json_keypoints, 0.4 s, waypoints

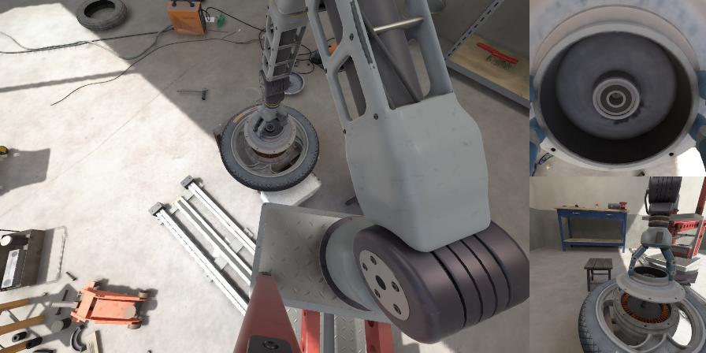R 808 247 416, 7 3 -100, -67 74 -3, 113, tips 18 -66 147, 18 63 147, -18 63 147, -18 -65 147. Base. Camera 303 198 1115, 36 5 -93, 14 -99 0
{"arm": {"points": [799.2, 243.3, 535.3, 852.6, 197.5, 417.3, 763.4, 296.7, 414.0], "thumb": [18.3, -66.3, 147.1], "index": [18.4, 63.2, 147.4], "middle": [-18.4, 62.6, 147.4], "ring": [-18.4, -65.4, 147.3]}, "base": [0.0, 0.0, 0.000]}

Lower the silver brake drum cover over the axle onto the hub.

{"arm": {"points": [811.0, 248.2, 498.5, 850.6, 204.0, 378.6, 771.5, 292.1, 378.4], "thumb": [17.1, -38.2, 149.1], "index": [20.4, 19.0, 146.4], "middle": [-16.4, 18.7, 146.4], "ring": [-16.4, -22.6, 148.2]}, "base": [-0.1, 0.0, 0.000]}
